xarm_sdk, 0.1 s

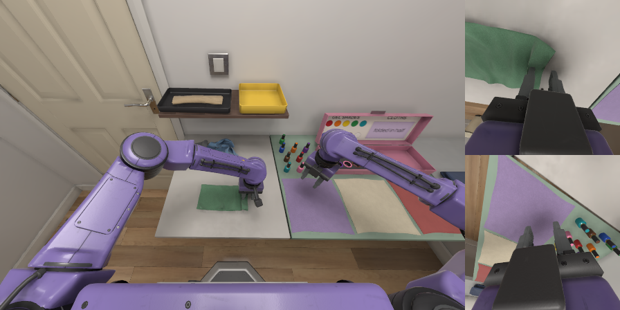R 447 -310 143, 0 0 -100, 77 64 0, 43. L 435 -70 26, 1 4 -100, 0 -100 -4, 31. Base. Head 0 50. Camera 127 0 679, 64 0 -77, 0 -100 0
right.set_servo_cartesian([447.0, -310.3, 142.9, -179.8, -0.1, 130.0])
right.set_gripper_position(385)
left.set_servo_cartesian([434.7, -69.6, 26.2, -177.8, -0.4, 0.2])
left.set_gripper_position(279)
base.move(0.0, 0.0, 0.0)
head.move(-0.1, 49.9)

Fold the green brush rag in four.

right.set_servo_cartesian([447.1, -310.4, 142.7, -179.8, -0.1, 130.0])
left.set_servo_cartesian([432.8, -64.7, 21.5, -177.0, 0.2, 0.2])
base.move(0.2, 0.0, 0.0)
